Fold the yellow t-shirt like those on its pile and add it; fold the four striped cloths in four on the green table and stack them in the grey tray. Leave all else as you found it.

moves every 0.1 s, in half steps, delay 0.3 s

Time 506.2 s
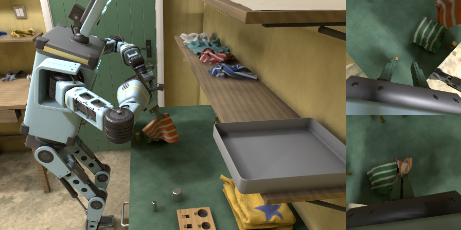C528 R487656537546587519538501407004e456615450 L471663621541581458428500431038e407610709

R493498505502478496500
R495498506502478496500
R496498504502478496500
R496498502504478496500
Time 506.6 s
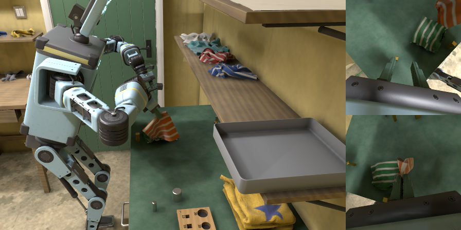C528 R486655538544585529553501415004e452615446 L471663621541581458428500431038e407610709

R498498504504476496500
R498498504502478496500
R496498504502478496500
R496500504502478496500
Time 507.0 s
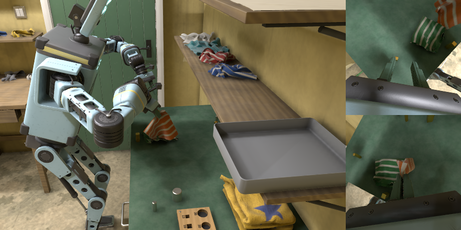C528 R485655539541583538567501426004e449615442 L471663621541581458428500431038e407610709

R498500504504478496500e487490489
R498500504504476498500
R496498502502476498500
R496498504502478498500
